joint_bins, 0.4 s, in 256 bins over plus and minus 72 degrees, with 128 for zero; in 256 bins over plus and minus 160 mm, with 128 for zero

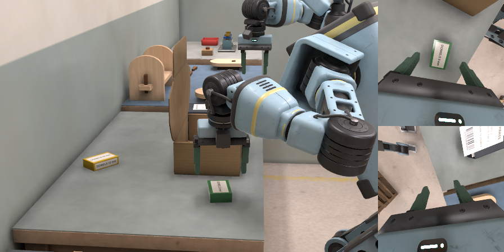R joints 141 37 -91 108 -72 96 -39, 465 -147 188, 0 -1 -100, 93 37 0, 61. L joints -37 56 82 137 95 -96 -41, 245 475 73, 11 -14 -98, -82 -57 -1, 100. Torso joints 331. Base. Camera -386 1591 548, 52 -81 -28, -84 -54 -1

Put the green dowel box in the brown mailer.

128 128 128 128 128 128 128 142 127 125 119 128 121 135 125 204 128 128 128 128
